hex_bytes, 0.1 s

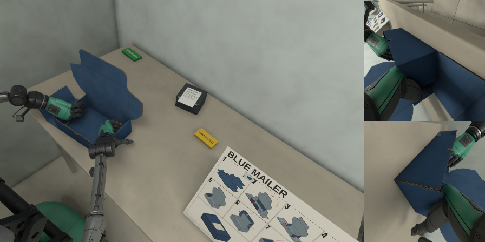R -156 739 518, 52 64 57, -79 10 60, 48, tips 16 -9 123, 23 55 126, 5 55 126, -12 55 121, -28 57 109. L -360 745 637, 37 56 74, -79 -24 57, 0, tips 16 -39 124, 21 -53 126, 5 -49 124, -12 -45 121, -27 -49 110. Base. Camera 775, 10 76 64, 99 -13 0

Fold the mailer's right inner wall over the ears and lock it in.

8238018157D07FA7ECACF800800800800800800800800800800800800800800800800800800800800800FF8800800800800800800800800800800800800800800800800800800
